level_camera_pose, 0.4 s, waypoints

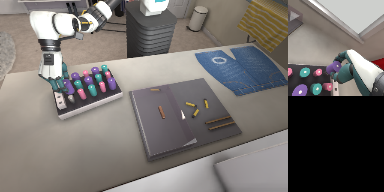R -289 445 351, 1 100 0, 5 0 -100, 29, tips 15 26 124, 24 71 126, 6 69 125, -10 42 56, -22 42 51. Base. Camera 621, 6 82 57, 100 -8 0
R428611338501600500505500400029t500500500i500500500m500500500r500500500l500500500 B500500500

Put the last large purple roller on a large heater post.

R425613337500600500502500400014t502519494i498488497m500491497
